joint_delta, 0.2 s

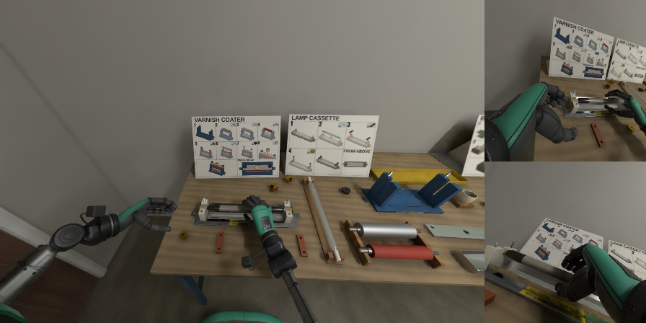R joints -15 0 -18 95 -28 11 38, 453 0 51, 67 46 -58, 64 3 77, 36, tips 15 22 124, 21 73 125, 4 73 125, -13 73 122, -28 75 109. L joints -35 46 17 121 88 -38 16, 366 242 130, 7 -78 -62, -99 -11 3, 60, tips 15 -10 124, 21 -84 125, 4 -84 125, -13 -85 121, -28 -87 109. Torso joints 354. Base. Camera 100 3 600, 76 2 -65, 3 -100 0

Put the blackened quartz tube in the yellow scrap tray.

R502499500497500499499501t500499500i500500500m500499500r500500500l500501500 L501500499499500500500501t500500500i500500500m500500500r500500500l500500500 B500500500
